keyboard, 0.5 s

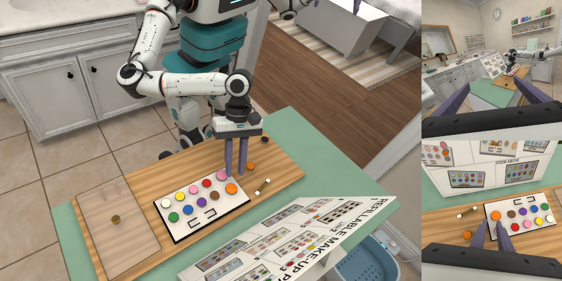R 135 634 420, 9 91 -41, -98 0 -20, 26. L 493 367 976, -28 19 -94, -96 2 29, 128. Base. Camera 706, 8 76 64, 99 -10 0

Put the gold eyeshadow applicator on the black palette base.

R> d37 r2 s6 e20
